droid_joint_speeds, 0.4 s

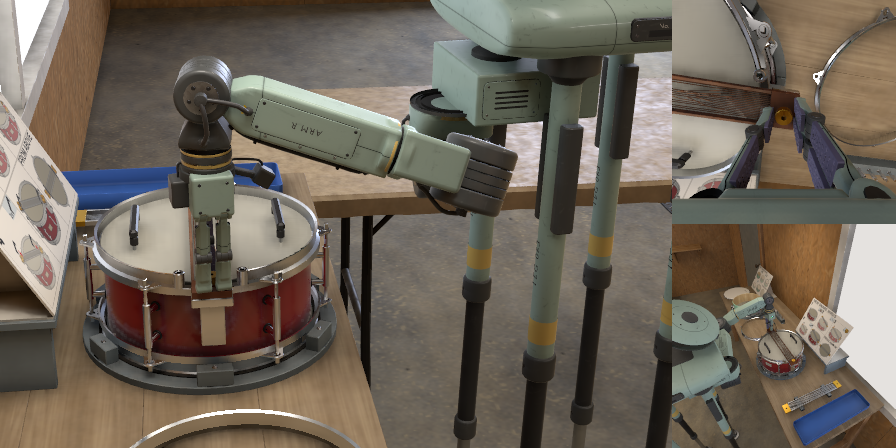R joints -80 107 71 88 72 108 165, 654 286 1007, 0 0 -100, -4 100 0, 25. Torso joints 593. Base. Camera 826 1581 1658, -23 -88 -41, -97 25 1

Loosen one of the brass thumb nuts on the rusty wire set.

[0.00, 0.00, 0.00, 0.00, 0.00, 0.00, 0.00, 0.89, 0.000, 0.000, 0.000, 0.000]
